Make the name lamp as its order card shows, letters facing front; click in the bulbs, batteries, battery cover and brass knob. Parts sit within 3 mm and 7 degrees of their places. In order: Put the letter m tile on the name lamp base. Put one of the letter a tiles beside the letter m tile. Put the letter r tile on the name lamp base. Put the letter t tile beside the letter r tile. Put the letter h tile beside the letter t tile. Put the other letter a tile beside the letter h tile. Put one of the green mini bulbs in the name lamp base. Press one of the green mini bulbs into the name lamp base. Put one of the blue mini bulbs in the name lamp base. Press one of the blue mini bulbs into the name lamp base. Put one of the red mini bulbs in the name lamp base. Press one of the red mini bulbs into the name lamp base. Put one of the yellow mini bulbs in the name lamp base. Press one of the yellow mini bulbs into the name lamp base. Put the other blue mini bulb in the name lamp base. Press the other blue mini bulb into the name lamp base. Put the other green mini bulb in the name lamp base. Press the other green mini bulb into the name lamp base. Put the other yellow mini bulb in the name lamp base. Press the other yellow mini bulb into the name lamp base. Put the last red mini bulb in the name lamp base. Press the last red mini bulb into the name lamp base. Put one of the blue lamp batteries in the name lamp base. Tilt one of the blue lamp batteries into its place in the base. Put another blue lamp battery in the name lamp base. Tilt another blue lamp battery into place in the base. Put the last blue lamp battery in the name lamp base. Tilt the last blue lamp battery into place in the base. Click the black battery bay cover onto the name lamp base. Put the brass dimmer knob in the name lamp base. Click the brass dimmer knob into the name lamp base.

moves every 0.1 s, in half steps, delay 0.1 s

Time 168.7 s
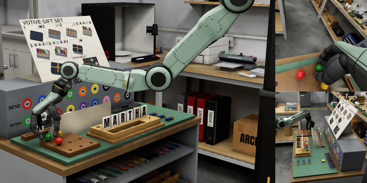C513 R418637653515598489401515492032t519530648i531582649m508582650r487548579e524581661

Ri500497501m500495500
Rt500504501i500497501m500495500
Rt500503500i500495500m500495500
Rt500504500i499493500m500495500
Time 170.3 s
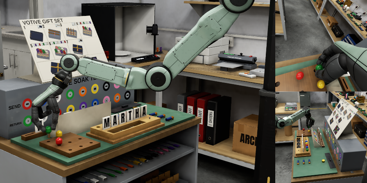C513 R418628654515598489401514492016t520538649i531573650m508573650r487549572e524581661

R557456546500500500500i499494498m500493497r500501497
R573466557
R581476564r500501498
R584486567500500500500r499502499
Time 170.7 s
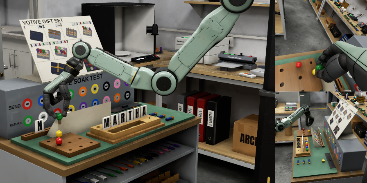C513 R428618661514598489401513493015t520538649i531573650m508573650r487550569e532587665

R586492570
R586496570
R586500570501498498500
R586504570
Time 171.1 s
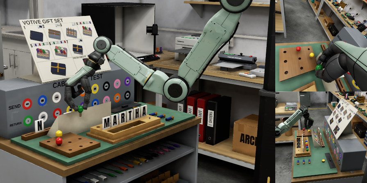C513 R449615678513599489401512493015t520538649i531573650m508572650r486552567e545594670

R586512570500500500500
R584520567
R573530557
R552542543
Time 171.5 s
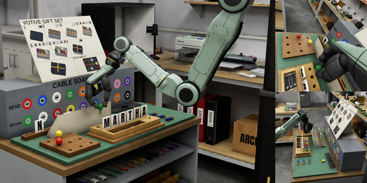C513 R467617693511599489401511493015t520538649i531573650m508572650r486552567e558600673

R532546526
R514540510
R503528503
R500514500
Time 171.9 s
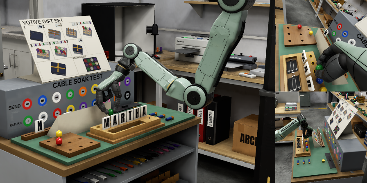C513 R475626700512599489401511493015t520538649i531573650m508572650r486552567e565602673

hold
hold
R500502500
R500506500498500499500
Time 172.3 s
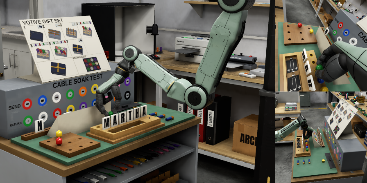C513 R475628700512599490401512493015t520538649i531573650m508572650r486552567e565602673

R500508500
R500508500
R500506500
R500506500
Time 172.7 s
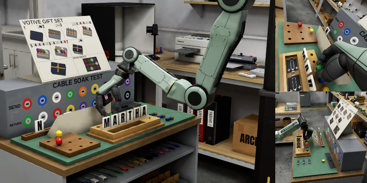C513 R475629700513599489401512493015t520538649i531573650m508572650r486552567e566603673

hold
hold
hold
R500508500t500506498i500497499m500497498
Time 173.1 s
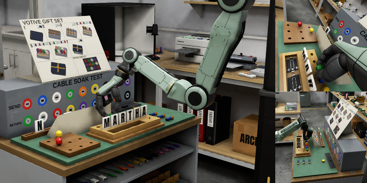C513 R475630700513599489401512493015t520538649i531573650m508572650r486552567e566603672

R500514500t499500500i500499500m500499500
R500512500t500499500i500501500m500501500
hold
R500496500t501500500i500501500m500501500
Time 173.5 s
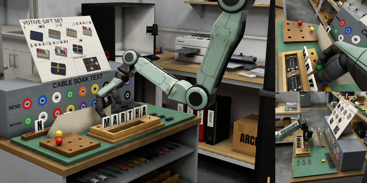C513 R475632700513599489401512493018t520536649i531574650m508574650r486552567e566603672

R501488498t500499500i500502500m500501500
R499480498502496501500t500495500i500506500m500505500r500500501
R496476499506492500500m500507500r500498505
R487482496510488501500t500498500m500504500r500499506
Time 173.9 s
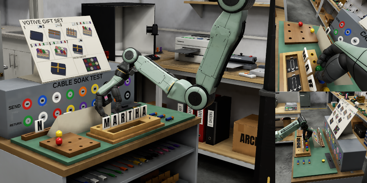C513 R475629700513599490401512491025t520533649i531578650m508577650r486552568e566603672

R481494492510486501500r500499506
R481500492512486502500r501499506
R485498493511486503500r501498505
R493498496r501498504
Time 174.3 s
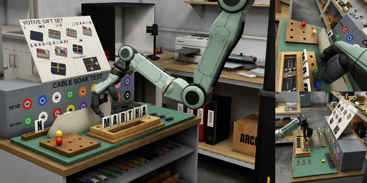C513 R471628699512599500402512482028t520532649i531580650m508580650r486550576e563602672

R498500499502498501500r500499502
hold
hold
R500504500
R500508500
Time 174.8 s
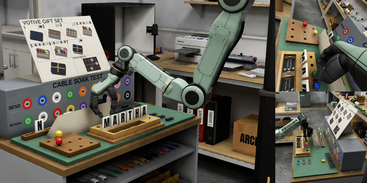C513 R471628698512599502403512480028t520532649i531580650m508580650r487548579e562602672

R500516500
R500522500
R502530501
R502538501
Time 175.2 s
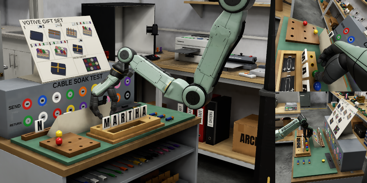C513 R471629698511599503403512480029t520532648i531580650m508580650r487548579e563602672

R500540500t500501500
Rt500501501
R500524500
R500508500t500502501
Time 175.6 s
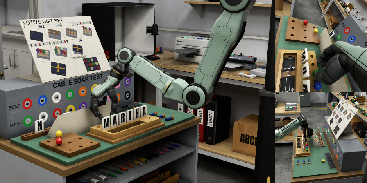C513 R471630698512599503403513480029t519532648i531580650m508580650r487548579e562601672

R500494500t500502501
R500486500
R500486500
hold
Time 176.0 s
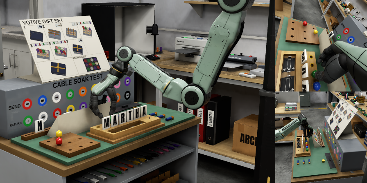C513 R470628698512599502403512480027t520533649i531580650m508580650r487548579e562602672

R502498501t500499500
hold
R500498500t500498500m500501500
R499480498500498500500t500498500i500502500m500502500
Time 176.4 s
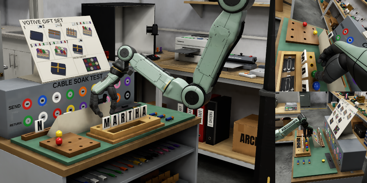C513 R471627698512599502403512480028t519533649i531580650m508580650r487548579e562602672

R495462496500496500500
R484456489501492498500
R471458477499486498500
R453470463497480497500
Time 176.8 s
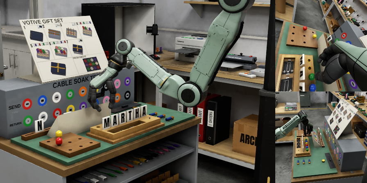C513 R468619697512599503404512475031t519531649i531582650m509582650r487548579e558600674

R438484450497476497500
R427494443497474497500
R421498437495472496500
R420500434495470496500
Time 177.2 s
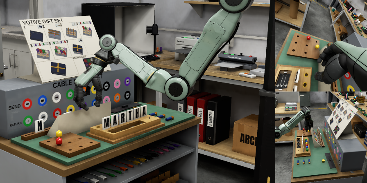C513 R454616685515599503411514457031t519531649i531582650m509582650r487548579e545594675

R421502437495470496500
R422506439494472498500
R427512443494474498500
R440526451496476499500
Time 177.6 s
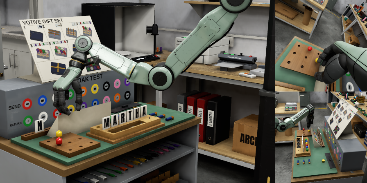C513 R437617671518598503423516438031t519531649i531582650m509582650r487548579e528583673

R451538460496478499500
R468552474496482501500
R479558485496488501500
R491554495498494501500
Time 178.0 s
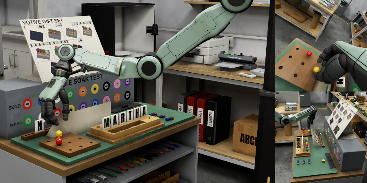C513 R428625664520598503434516427031t519531649i531582650m509582650r487548579e517573671

R496542499
R500536500
R501530502
R501518502
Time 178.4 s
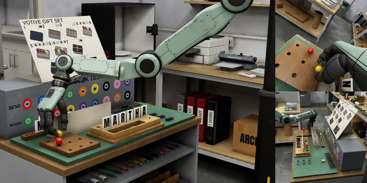C513 R427636663519598503436515425031t519531649i531582650m509582650r487548579e515571671

hold
hold
hold
Rt500505500i500496500m500496500
Rt500507500i500495500m500495500
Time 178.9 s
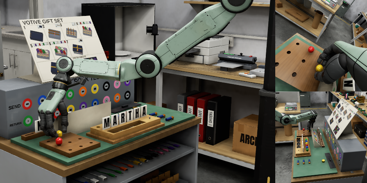C513 R427637663519598503436515425031t519531649i531582650m509582650r487548579e516571671

Ri500494500m500495500
Rt500506500i500494500m500494500
Rt500505500i500494500m500494500
Rt500500499i500494500m500500499
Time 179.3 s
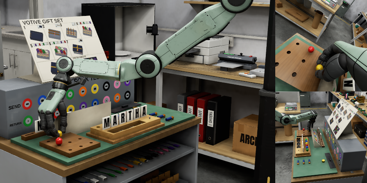C513 R427637663519598503436515425018t520538649i531574650m509576651r487548579e516571671

Rt500505499i499498500m500498499
Rt501510497i499498499m499495498r500500499
Rt501513497i499497498m499494498r500500496
Ri499496498
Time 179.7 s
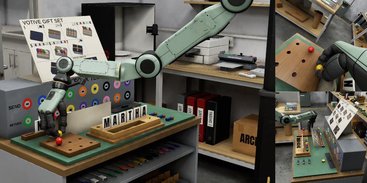C513 R427637663519598503436515425016t520539649i531573650m508575650r487548579e516571671

R500490500i499495498m500494498r500500496
R500472500r500500497
R502458501r500500497
R503452503500502500500r500501497
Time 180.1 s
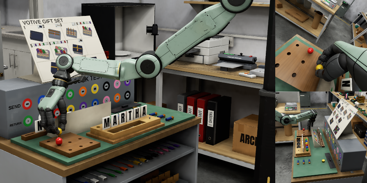C513 R426633663519598503436515425015t520539649i531573650m508575650r487549573e516571671

R512452510500508500500
R524456518500516500500t501512497i499494499m500493498r500501497
R540462527499524502500t501513496i499493498m500492497r500501497
R552468536499528502500t501514496
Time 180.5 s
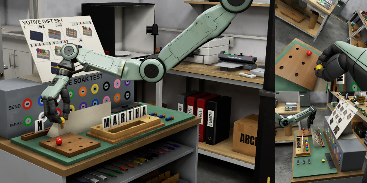C513 R430623666518598501429514431015t520540649i531573650m508575650r487550570e520575672

R562478544500532500500r500501498
R567484547500534500500r500502499
R569490550498534499500
R570494550499536498500
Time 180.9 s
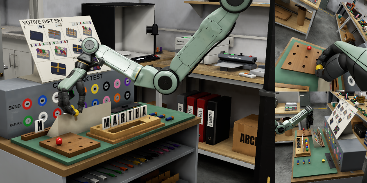C513 R442618674516599498416512448015t520540649i531573650m508575650r487551568e534587673

R571496548499536498500
R571498548499534498500
R567506547499534498500
R560516543499532498500
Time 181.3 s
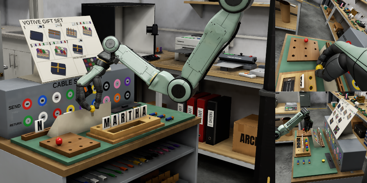C513 R459617686514599491404512475015t520540649i531573650m508575650r487552568e548596674

R548526535501524496500
R532534524501516498500
R519538514501510498500t500512496i499495498m499493497
R508538507t500510498m499494498
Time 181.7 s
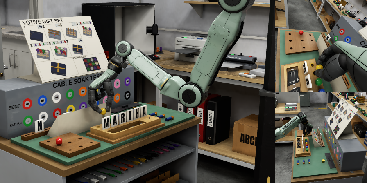C513 R469623692513598488401513492015t520540649i531573650m508575650r487552568e559600673

R502528501i499495499
Rt500510497
hold
R500500500
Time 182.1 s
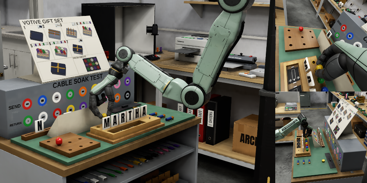C513 R469628693514598489401513493015t519540649i531573650m508575651r487552568e562601672

hold
hold
R502504501499500504500
R502508501
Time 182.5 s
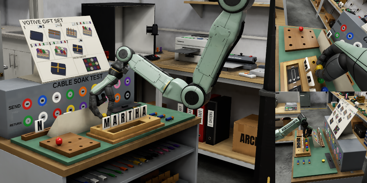C513 R469628693514598489401513493015t519540649i531573650m508575651r487552568e562601672

R502508501
R500506500
R500506500
R500506500
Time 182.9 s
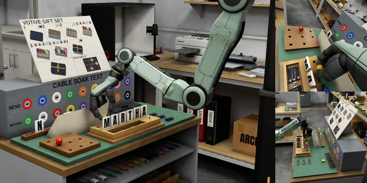C513 R470629693512599488401512493015t519540649i531573650m508575651r487552568e563602671

hold
hold
hold
R500508500t500505499i499497499m500496499
R500514500t500501500i500499500m500499500
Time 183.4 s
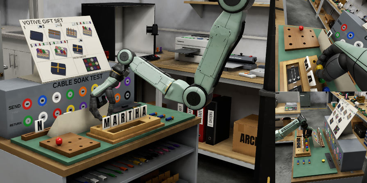C513 R470630693512599488401512493015t519540649i531573650m508575651r487552568e564602671

R500510500t500499500i500501500m500501500
hold
R502496501t500500499i500501500m500501500
R500490500t500499500i500502500m500501500
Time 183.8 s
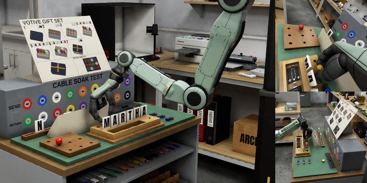C513 R469632693512599488401512493018t519538649i531574650m508576651r487552568e564602671

R498482499504496501500t500496500i500505500m500505500
R495476496506492502500t500494500i500506500m500506499r500498505
R487482494508490500500t500496500i500504500m500503499r500497508
R480494492512486502500r500497508
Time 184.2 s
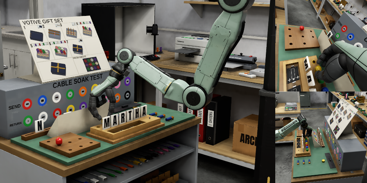C513 R469628693512599491401511490026t519534649i531579650m508580650r487552569e563602671

R480500492512484502500m500499500r500499506
R485500493512486502500r500499504
R490498497508492500500r500500503
Rm501499500
